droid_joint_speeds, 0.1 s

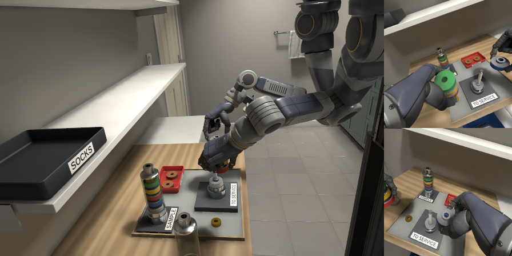R joints 52 -8 -55 116 13 -72 10, 422 -80 226, 0 42 -91, 100 0 0, 28, tips 16 15 124, 15 72 125, 6 45 63, -10 43 55, -22 42 50. L joints -90 43 115 122 0 -80 -32, 400 103 232, 0 -38 -93, -100 0 0, 41, tips 16 -18 124, 24 -73 125, 6 -74 125, -10 -43 56, -22 -42 51. Torso joints 755. Base. Camera 346 735 632, 18 -90 -40, -98 -15 -10

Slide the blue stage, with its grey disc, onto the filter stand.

[-0.23, 0.18, -0.34, -0.17, -0.29, 0.20, 0.59, 0.86, 0.001, -0.029, 0.020, -0.005, 0.020, 0.019, 0.000, 0.000, 0.000, 0.000, 0.000, 0.000, 0.000, 0.000, 0.000, 0.00, 0.00, 0.00, 0.00, 0.00, 0.00, 0.00, 0.73, 0.000, 0.000, 0.000, 0.000, 0.000, 0.000, 0.000, 0.000, 0.000, 0.000, 0.000, 0.000, 0.000, 0.000, 0.000, 0.000, 0.000, 0.000, 0.00]
